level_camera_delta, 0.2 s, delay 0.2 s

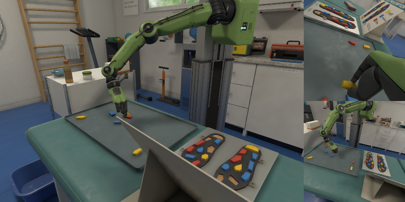R -143 392 840, 9 99 7, 38 3 -93, 4, tips 15 32 124, 16 58 126, 7 45 64, -10 42 57. Base. Camera 452, -1 36 93, 100 2 0

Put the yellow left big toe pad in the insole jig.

R531500429500503503496t502512497i501488496m500500500r500500500 B500500500
